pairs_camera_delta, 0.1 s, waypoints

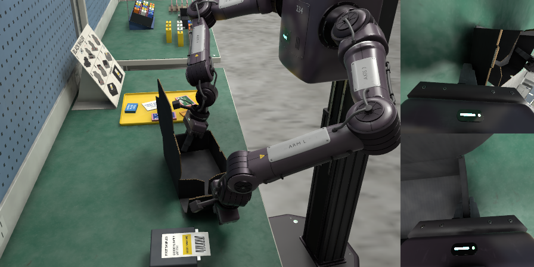R -57 47 1431, -38 84 39, -25 -50 83, 10. L 48 212 1142, -15 37 92, -21 -92 34, 0. Base. Camera 806, -1 -86 -52

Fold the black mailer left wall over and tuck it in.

R: position x=+0 y=+4 z=+3 rotation rx=-0.2 ry=-0.4 rz=+1.1 grip=-1 | L: position x=-6 y=-39 z=+2 rotation rx=+0.2 ry=+0.3 rz=-0.2 grip=+40 | base forward=+0 left=+0 turn_left=+0.0
